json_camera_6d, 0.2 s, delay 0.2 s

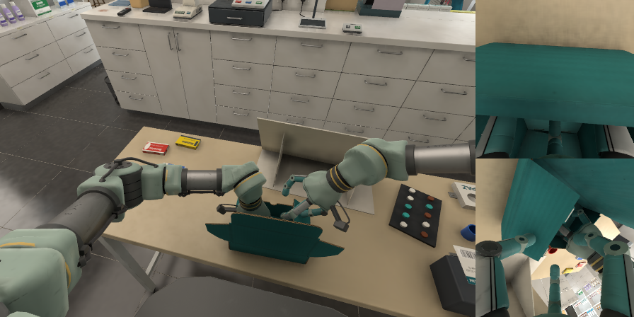R 144 131 621, -50 53 69, -84 -48 -25, 67, tips 0 -42 143, 36 21 143, -35 21 143. L 58 228 712, 16 75 65, -36 -57 74, 0, tips 0 8 128, 6 -4 129, -7 -4 130. Base. Camera 668, 0 -70 -71
{"right": {"position": [0.144, 0.131, 0.621], "rotation": [-0.198, 0.702, -0.684, -0.843, -0.477, -0.247], "gripper": 0.067, "thumb": [0.000, -0.042, 0.143], "index": [0.036, 0.021, 0.143], "middle": [-0.035, 0.021, 0.143]}, "left": {"position": [0.058, 0.228, 0.712], "rotation": [-0.921, 0.348, -0.178, -0.357, -0.567, 0.742], "gripper": 0.000, "thumb": [0.000, 0.008, 0.128], "index": [0.006, -0.004, 0.129], "middle": [-0.007, -0.004, 0.130]}, "base": [0.000, 0.000, 0.000]}

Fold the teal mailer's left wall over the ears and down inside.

{"right": {"position": [0.142, 0.132, 0.624], "rotation": [-0.200, 0.701, -0.684, -0.849, -0.473, -0.237], "gripper": 0.066, "thumb": [0.000, -0.040, 0.143], "index": [0.036, 0.021, 0.143], "middle": [-0.036, 0.020, 0.143]}, "left": {"position": [0.058, 0.235, 0.715], "rotation": [-0.921, 0.345, -0.181, -0.357, -0.560, 0.748], "gripper": 0.000, "thumb": [0.000, 0.008, 0.130], "index": [0.004, -0.003, 0.129], "middle": [-0.004, -0.003, 0.129]}, "base": [0.000, 0.000, 0.000]}
